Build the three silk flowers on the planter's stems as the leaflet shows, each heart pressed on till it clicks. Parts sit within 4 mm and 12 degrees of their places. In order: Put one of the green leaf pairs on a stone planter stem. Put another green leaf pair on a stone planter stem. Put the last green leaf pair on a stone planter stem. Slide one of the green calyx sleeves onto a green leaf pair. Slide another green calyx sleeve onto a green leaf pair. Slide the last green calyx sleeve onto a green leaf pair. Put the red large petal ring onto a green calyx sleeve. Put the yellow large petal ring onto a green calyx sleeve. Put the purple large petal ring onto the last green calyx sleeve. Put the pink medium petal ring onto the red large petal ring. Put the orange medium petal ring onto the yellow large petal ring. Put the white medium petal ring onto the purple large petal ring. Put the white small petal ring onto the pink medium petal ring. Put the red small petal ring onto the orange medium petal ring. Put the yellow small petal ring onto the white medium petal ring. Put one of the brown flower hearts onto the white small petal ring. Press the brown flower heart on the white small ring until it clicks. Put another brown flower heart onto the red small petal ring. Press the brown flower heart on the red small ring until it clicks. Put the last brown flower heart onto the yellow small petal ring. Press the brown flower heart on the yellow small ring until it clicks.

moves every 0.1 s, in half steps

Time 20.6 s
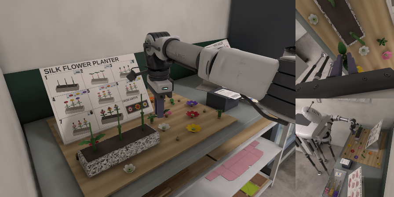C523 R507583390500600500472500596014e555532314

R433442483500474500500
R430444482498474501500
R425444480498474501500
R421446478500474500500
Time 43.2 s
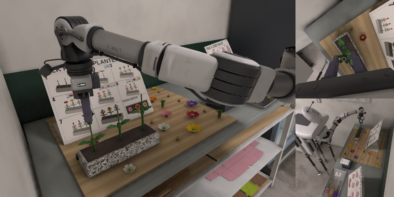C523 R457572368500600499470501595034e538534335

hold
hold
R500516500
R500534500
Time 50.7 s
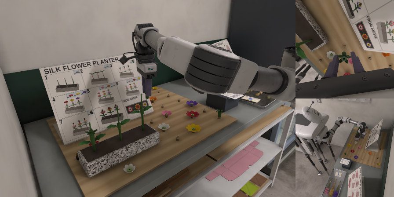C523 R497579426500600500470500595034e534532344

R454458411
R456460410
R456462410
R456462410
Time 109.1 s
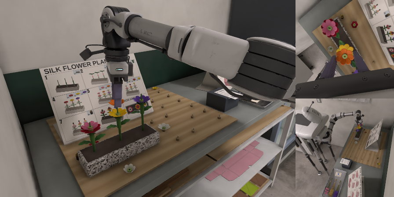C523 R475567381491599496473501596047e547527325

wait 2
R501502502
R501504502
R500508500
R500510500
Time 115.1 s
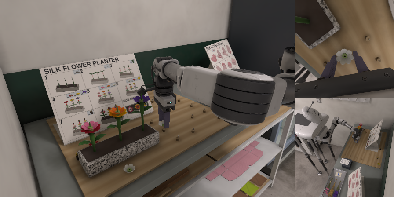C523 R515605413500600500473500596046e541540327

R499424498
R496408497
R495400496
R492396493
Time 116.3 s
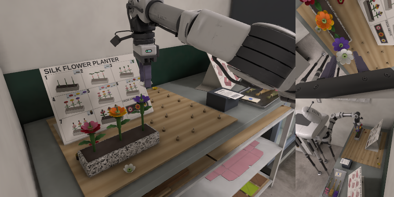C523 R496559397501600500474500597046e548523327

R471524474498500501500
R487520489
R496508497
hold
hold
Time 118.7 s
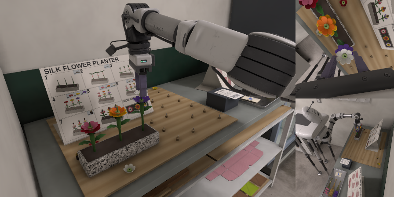C523 R494566395500600499474501597046e547526325

R500522500500500500509
hold
hold
R500498500
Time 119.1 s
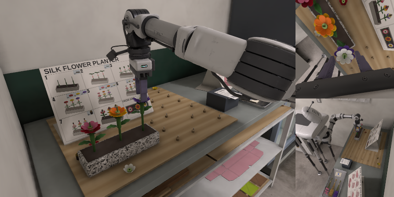C523 R494569395500600499474501597055e547528325

R500484500
R498468496500498500500
R495464478500492500500
R489474456500484500497
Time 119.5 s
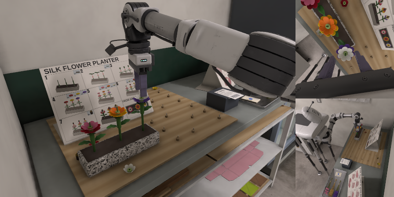C523 R494564393500600499472501596055e548525325

R480496436500476500500
R477516424500468500497
R479526425500466500500
R482528435500466500497
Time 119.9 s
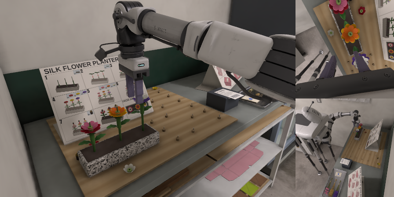C523 R489565379500600499452501588049e553527318

R483536441500466500500
R484546443500466500497
R485556449500464500500
R487562457498464501500
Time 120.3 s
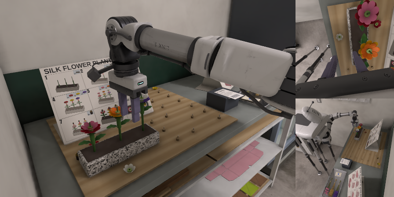C523 R486575367501600500431501573043e557531313

R491568464498464501500
R493574472500464500500
R493584479500464500500
R494590485500466500500
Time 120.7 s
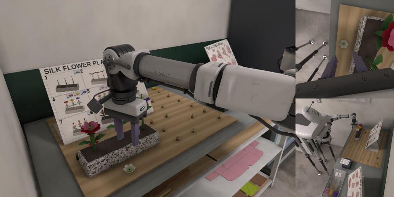C523 R484591361501600499415501552043e558537310

R498578492500476500500
R501558497500488500500
R500532500
R500510500
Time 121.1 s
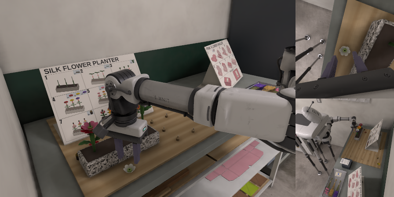C523 R484604360501600499409501542043e558543309

R500500500500500500500
hold
R500502500
R500518500
R500534500
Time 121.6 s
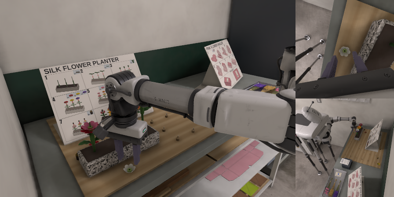C523 R484604360501600499409501542043e558544308

R500540500
R500536500
R500524500
hold
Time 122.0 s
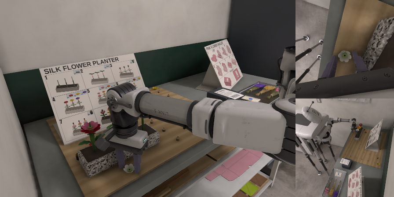C523 R484612360501600499409501542043e558547308

hold
R500498500500500500497
hold
hold
R500500500500500500497
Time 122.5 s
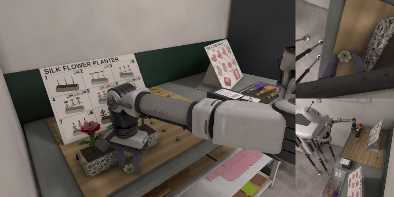C523 R484612360501600499409501542040e558547308

hold
R500500500500500500497
hold
R500500500500500500497
hold
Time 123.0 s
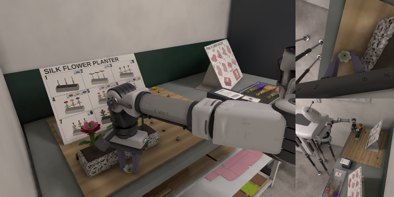C523 R484612360501600499409501542034e558547308

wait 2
R500492500
R499480498
R494454496500508500500
R486432491500516500500
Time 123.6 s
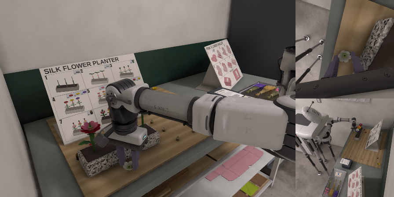C523 R484608359501600499410501544034e558545308

R473418482500526500500
R459418472500532500500
R448428468500532500500
R444440470500532500500
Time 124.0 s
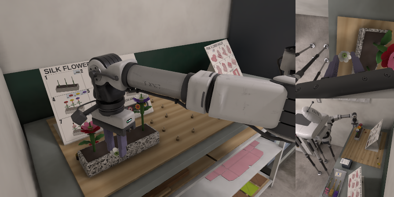C523 R477593355501600499419501559034e555538312

R442440483500534500500
R440434502498536501500
R447436527498534501500
R458442546498530501500
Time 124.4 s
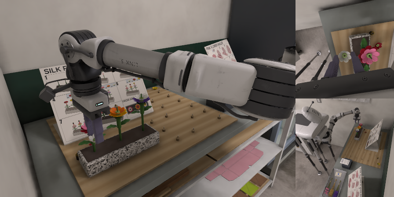C523 R463577354501600499439501579034e546534323

R468452559500526500500
R474462563501524502500
R481488550501516502500
R487512531
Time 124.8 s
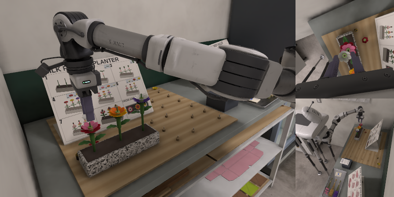C523 R458570366501600499453501588034e539531334

R494516514
R498508505498500501500
R500500500
hold
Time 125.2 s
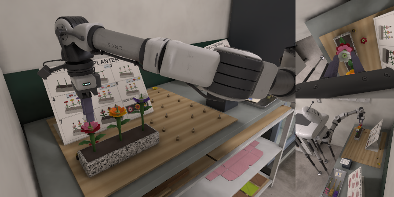C523 R457572368500600498453502588034e538532335

hold
hold
R500502500
R501504502
R501506502
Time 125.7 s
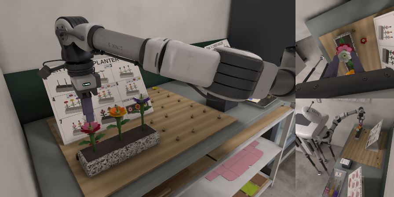C523 R457572368500600499453501588034e538532335

R500508500
R500512500
R500512500
R500508500
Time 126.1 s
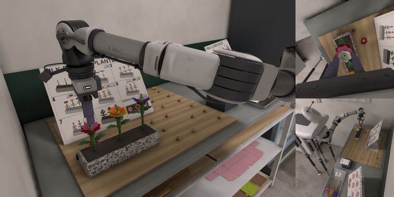C523 R457574368500600499453501588034e538533334

hold
hold
hold
R500508500
R500516500500500500509
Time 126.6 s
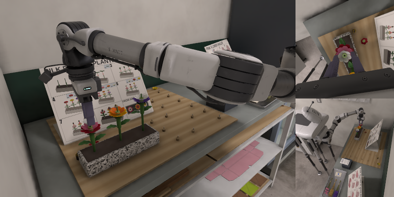C523 R457575368500600499453501588034e538533334

R500514500
hold
hold
R500498500
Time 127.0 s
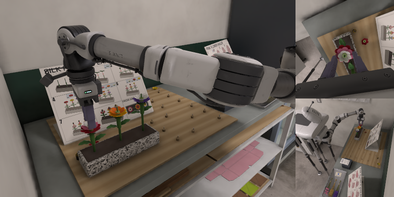C523 R457577368500600499453501588043e538534333

R500490500
R499480503
R494468519500490500500
R486466539500480500500
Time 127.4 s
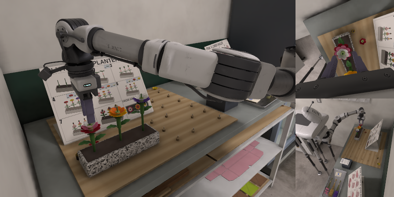C523 R457573370500600499451501587043e538532336

R480480557500470500500
R476502566500464500500
R477520564500462500500
R481534555500462500500
